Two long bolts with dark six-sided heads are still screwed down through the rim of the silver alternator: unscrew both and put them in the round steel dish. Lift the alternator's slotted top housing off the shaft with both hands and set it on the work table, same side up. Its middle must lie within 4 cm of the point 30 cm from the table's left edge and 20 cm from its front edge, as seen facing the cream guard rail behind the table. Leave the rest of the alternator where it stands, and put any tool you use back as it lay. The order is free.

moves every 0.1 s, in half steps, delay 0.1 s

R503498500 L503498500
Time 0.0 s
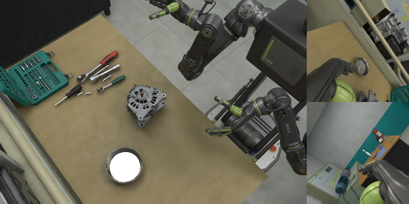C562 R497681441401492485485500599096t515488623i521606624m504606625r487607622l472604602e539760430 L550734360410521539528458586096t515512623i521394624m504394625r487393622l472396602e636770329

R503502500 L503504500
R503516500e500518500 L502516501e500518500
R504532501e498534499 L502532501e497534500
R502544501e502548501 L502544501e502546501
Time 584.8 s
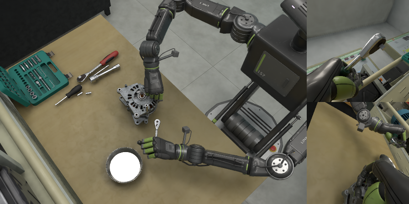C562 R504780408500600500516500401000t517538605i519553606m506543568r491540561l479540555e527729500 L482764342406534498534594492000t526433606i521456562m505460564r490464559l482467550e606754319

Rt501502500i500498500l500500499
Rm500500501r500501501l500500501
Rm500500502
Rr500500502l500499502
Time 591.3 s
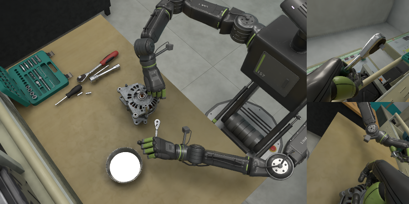C562 R504774408500600501539500408014t517527606i518568608m506544574r490540566l478539559e524727496 L482764341406534498534594492000t526433606i521456562m505460564r490464559l482467550e606754318

hold
R499486492500522500500t500501499i500497499
R494470482500554500500t501506498i501493497m500500498r500500498l501500498
R491462480497574500500t501502499i501497499m500499500r501500500l501500500
R491464477497580500500t501506498i501494498m500500498r500500498l500500498
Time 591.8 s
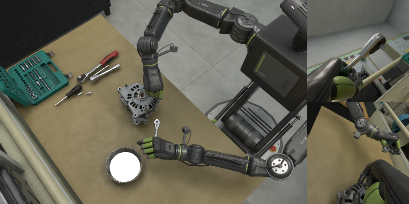C562 R503770406500600501506501400007t517531605i518562606m506544573r490540565l479539558e526726498 L482764342406534498534594492000t526433606i521456562m505460564r490464559l482467550e606754318

R487472474497580500500t500498502i499503502m500500501r500500501l500500501
R486482473498580499500t500497502
R485490475498582499500m500500502r500500502e484484472
R483492473498582499500t500498500
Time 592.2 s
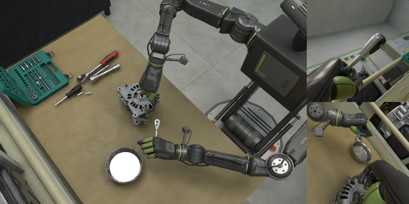C562 R499766400500600501449501414010t518529607i517565608m507544574r490540566l479539559e524724496 L482764341406534498534594492000t526433606i521456562m505460564r490464559l482467550e606754319

R483492473497582500500
R483494476500582500500
R483494476500582500500
R485492475500582500500e471482412
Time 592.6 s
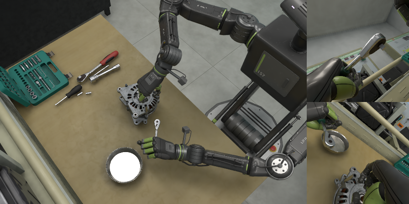C562 R495765395500600500409500459011t518528606i517565608m507543574r490540566l479539559e518721482 L482764342406534498534594492000t526433606i521456562m505460564r490464559l482467550e606754319

R486496476500580500500e477480409
R488500480500578500500e482486411
R491506485500566500500e488496426
R496514492500548500500e493502445
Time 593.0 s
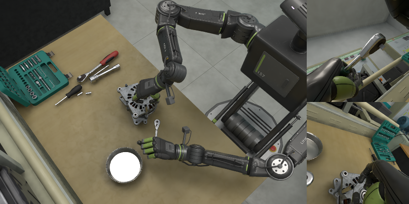C562 R491765391500600500401500513011t518528606i517565608m507543574r490540566l479539559e514718464 L482764341406534498534594492000t526433606i521456562m505460564r490464559l482467550e606755318

R501518498500532500500
R502520501500522500500
R503520500500514500500
R503516500
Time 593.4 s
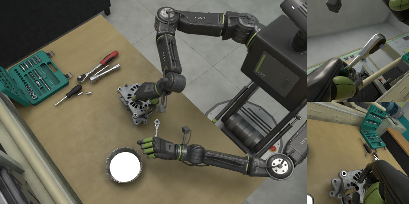C562 R491770390500600500405500531011t518528606i517565608m507543574r490540566l479539559e513720459 L482764342406534498534594492000t526433606i521456562m505460564r490464559l482467550e606754319

R503510500
hold
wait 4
R504496501
hold
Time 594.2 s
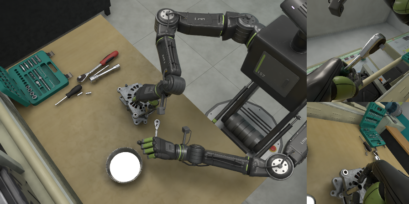C562 R491771390500600500405500531011t518528606i517565608m507543574r490540566l479539559e513721459 L482764341406534498534594492000t526433606i521456562m505460564r490464559l482467550e606754319

R503496500
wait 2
Rt500505500i501495500
R501498498
Ri501495500
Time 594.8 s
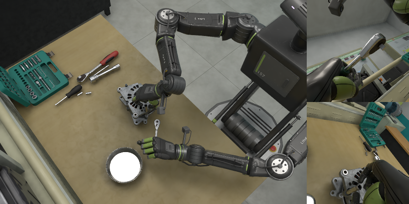C562 R491771391500600500405500531008t518530606i518563608m507543574r490540566l479539559e513721459 L482764341406534498534594492000t526433606i521456562m505460564r490464559l482467550e606754319

Rt500502500i501495500
Ri500495500
Rt500502500i500495500
Rt500499499i500499499
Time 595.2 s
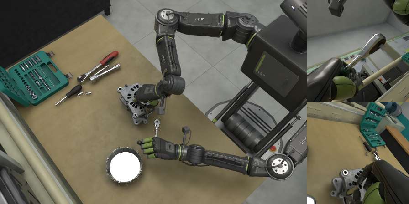C562 R491771390500600500405500531002t518533607i518557609m507543574r490540566l479539559e513721459 L482764342406534498534594492000t526433606i521456562m505460564r490464559l482467550e606754319

Rt500502498i500498497m500500498r500500498l500500499
Rt501504497i501496496m500500497r500500497l501500497
Ri501496498m500500497
Rt501504499i501495499m500500497r500500497l501500497
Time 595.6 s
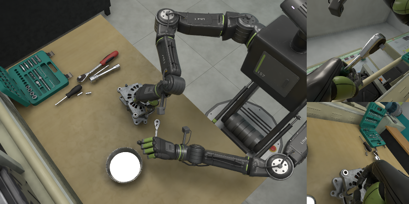C562 R491771390500600500405500531001t518534605i519556607m507544572r490540564l479539558e513721459 L482764342406534498534594492000t526433606i521456562m505460564r490464559l482467550e606754319

R504498498500494500500t500504499m500500497r500500497
R504498498502456501500i501494498m500500497r500500497l500500498
R501496498502416501500t500506498i501494497m500500497r500500497l500500498
R502496501502396501500i501493497m500500497l500501498e515502592
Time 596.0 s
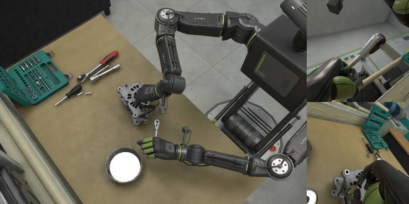C562 R491772390500600501400500510000t518534606i519556608m507544568r490540561l479539555e514722467 L482764341406534498534594492000t526433606i521456562m505460564r490464559l482467550e606754319

R503496500502394501500t500506497m500500497r500501497l500501498
R503496497502396501500m500500497l500501498
R503496497500400500500t500506497
R503496497499406502500t501507497m500501498r499501499l500501499
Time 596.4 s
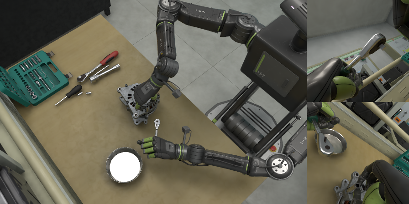C562 R491771390500600502422501438000t517535606i519554608m507544565r491541558l479540552e518723482 L482764342406534498534594492000t526433606i521456562m505460564r490464559l482467550e606755318

R503496497499412502500
R503498497500416500500
R501498498502418501500t500503499i501496499r500501499l500501499
R500498497500418503500
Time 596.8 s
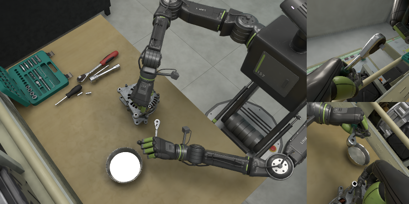C562 R491771389500600501475501403000t518539604i520551606m507545563r490542557l478541551e518726483 L482764342406534498534594492000t526433606i521456562m505460564r490464559l482467550e606755318

R501498498500422500500r500501499
R504498498500452500500t500505498i500495497
Rr500501500
hold
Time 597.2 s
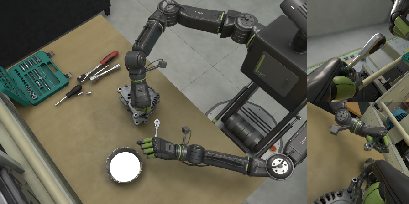C562 R491771388500600500519500402000t517539605i519551607m507545563r490543556l478542551e516728478 L482764341406534498534594492000t526433606i521456562m505460564r490464559l482467550e606755318

Rt501503499i501496498m500501499r500501499
R501498498t500502500i500498499
R498498499t500496500i499506500m500500503r500499502l501499503
R497498497t500490502i498514501m500500507r500499505l501498506
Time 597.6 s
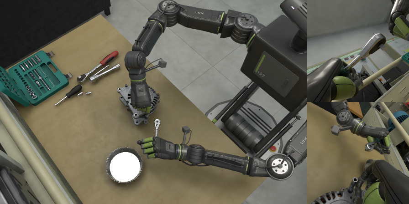C562 R491771388500600500519500402000t517539606i519551607m507546562r490543555l478542551e516728478 L482764342406534498534594492000t526433606i521456562m505460564r490464559l482467550e606755318

R498496499t500488502i498516501m499498510r500498509
R500496500t500491502r500498507
R500496500t500495500m500499504l500500502
Rt500498499m500500502r500500502
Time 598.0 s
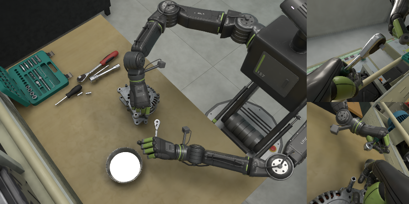C562 R490771388500600501519501402013t517527607i517567608m506543572r490541564l479540556e516728477 L482764341406534498534594492000t526433606i521456562m505460564r490464559l482467550e606755318

Rr500500501l500500502
Rm500500501r500500501
hold
Rl500499501
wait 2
R506498499500506490500
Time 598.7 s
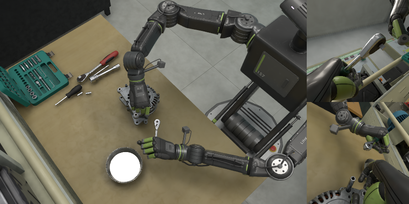C562 R490771388500600500519500402014t517526606i517568608m506543574r490540566l478539559e516728477 L482764342406534498534594492000t526433606i521456562m505460564r490464559l482467550e606755318

R508498499502512478500
R508498499503516474500
R508498499505516475500
R510498500505516475500
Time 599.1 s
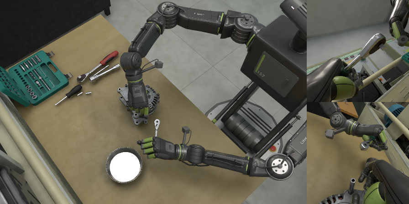C562 R491771388517599502509501400014t517526606i517568608m506543574r490540566l478539559e516728476 L482764342406534498534594492000t526433606i521456562m505460564r490464559l482467550e606755318

R510498500505516475500
R510498500505516475500
R508500499503516477500
R510500500502512481500
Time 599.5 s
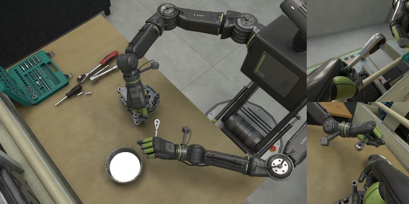C562 R494771388535594502497503400014t517526606i517568608m506543574r490540566l478539559e515729474 L482764342406534498534594492000t526433606i521456562m505460564r490464559l482467550e606755318

R510500500502508488500
R510498500499504494500
R510500500
hold
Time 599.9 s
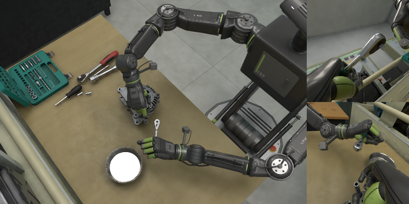C562 R495772388540591501493504400014t517526606i517568608m506543574r490540566l478539559e516730475 L482764342406534498534594492000t526433606i521456562m505460564r490464559l482467550e606755318

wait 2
R504498498t500505500i501495500
R505498497
hold
Rt500502500
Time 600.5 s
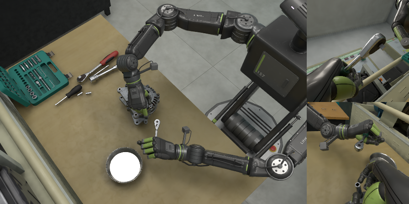C562 R496772388540592501494504400008t517530606i518563608m506543574r490540566l478539559e516730475 L482764341406534498534594492000t526433606i521456562m505460564r490464559l482467550e606755318

Rt500498500i500499499
Rt500500499i500496498m500500499r500500499l501500499
Rt500501500i500499500m500500501r499500500l501500500
Rt500502499i500498499m500501500r500500499
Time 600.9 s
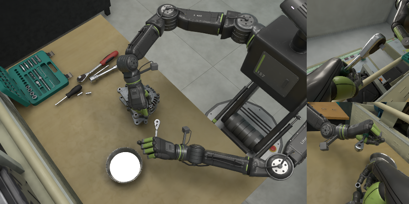C562 R496772388540592501494504400006t517531606i518561607m506543574r490540566l479539559e516730475 L482764342406534498534594492000t526433606i521456562m505460564r490464559l482467550e606755318

Rt500504501i500496501m500500501r500500501l500500501
Rt500504500
Ri500496501
Rt500499499i500499499
Rt500501499i500497498m500500499r500500499l500500499
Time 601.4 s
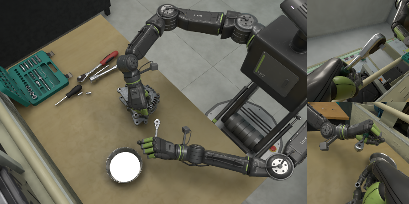C562 R496772388540592501494504400001t517534607i518558609m506543574r490540567l479539560e516730475 L482764342406534498534594492000t526433606i521456562m505460564r490464559l482467550e606755318

Rt501504498i501495497m500500497r500500497l501500497
Rt501506497i501495497
Rm500500497r500500497l501501497
Rt500506498i501494498m500500497r500500497l501500497
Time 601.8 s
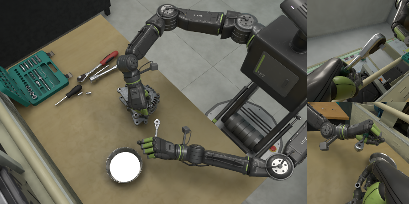C562 R496772388540592501494504400001t518534606i519557607m506543572r490540564l479539557e516730475 L482764342406534498534594492000t526433606i521456562m505460564r490464559l482467550e606755318

Rm500500497r500500497l500500498
Rm500500497r500500497l500500498
Rt501506497m500500497r500500497l500500498
hold
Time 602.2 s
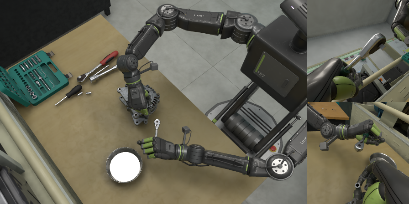C562 R496772388540592501494504400000t517534606i519556608m506543568r490540560l479540554e516730475 L482764342406534498534594492000t526433606i521456562m505460564r490464559l482467550e606755318

Rm500500497r500501497l500501498
hold
hold
R504496501t501507496i501493496m500501498r499501499l500501499
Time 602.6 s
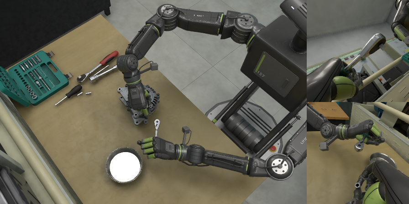C562 R496772388540592501494504400000t517534606i519556608m507543564r490541557l479540552e516730475 L482764341406534498534594492000t526433606i521456562m505460564r490464559l482467550e606755318

R504494501
R504490501t501508496i502492496m500501499r500501499l500501499
R506486499r500502499
R506484499
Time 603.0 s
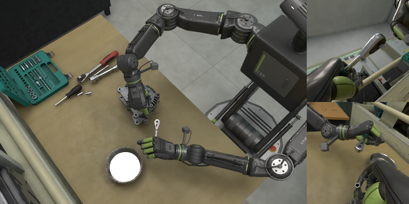C562 R496771388540592501494504400001t518535606i519556608m507545563r490542556l478542551e516730475 L482764342406534498534594492000t526433606i521456562m505460564r490464559l482467550e606755318

R506482499
R504486498
hold
hold
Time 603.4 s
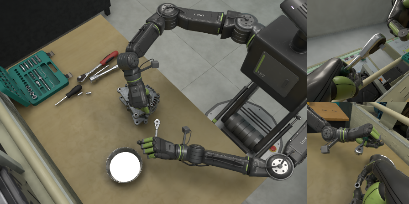C562 R497768388540592501494504400001t518535606i520556608m507545563r490543556l478542551e516729475 L482764342406534498534594492000t526433606i521456562m505460564r490464559l482467550e606755318

hold
R496470512495490516500e504486508
R484446526491480534500e508476525
R471450541487476541500e511484534
R460472552487476541500e514498540
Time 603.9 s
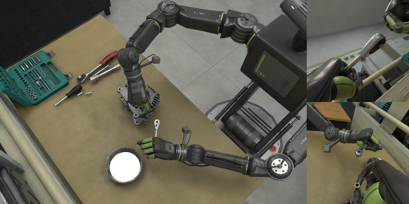C562 R493762391525597499503499400001t518535606i520556608m507545563r490543556l478542551e517726480 L482764342406534498534594492000t526433606i521456562m505460564r490464559l482467550e606755318

R451484560486476540500e514498540
R447490565487476538500
R446492567488478540500
R446494567488478540500
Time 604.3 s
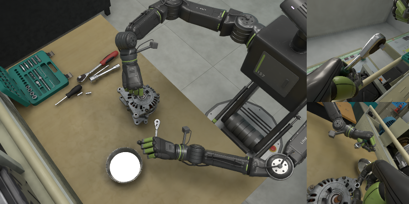C562 R481759404497600491522491403001t518535606i520556608m507545563r490543556l478542551e521726489 L482764342406534498534594492000t526433606i521456562m505460564r490464559l482467550e606755318

R446500567488478540500
R447508568488478537500
R450520568489480535500
R453528567491480534500
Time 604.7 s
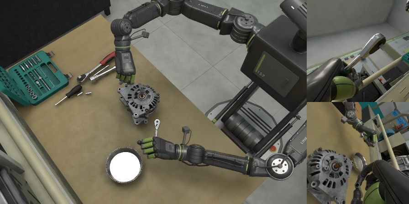C562 R468761418472594478540491409001t518535606i520556608m507545563r490543556l478542551e525729497 L482764342406534498534594492000t526433606i521456562m505460564r490464559l482467550e606755318

R453532567491480534500
R454536563491482534500
R460546555492484529500t502508497i500492495
R469558544494486523500
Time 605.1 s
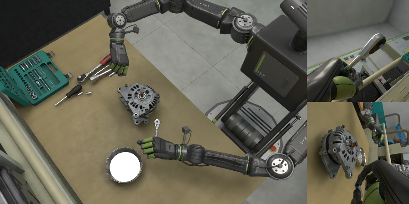C562 R457768431455583466554495416001t518535606i520556608m507545563r490543556l478542551e528732501 L482764342406534498534594492000t526433606i521456562m505460564r490464559l482467550e606755318

R479572532495488519500
R488580521496490515500e495514493
R490580515497492513500e496520489
R493570512497494513500e494524488
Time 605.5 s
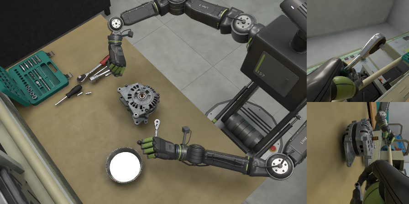C562 R452784437448575458561498421001t519535607i519556608m507545563r490543556l478542551e528736500 L482764342406534498534594492000t526433606i521456562m505460564r490464559l482467550e606755318

R499560507
R500546503
R503540500
R503534500e500526490
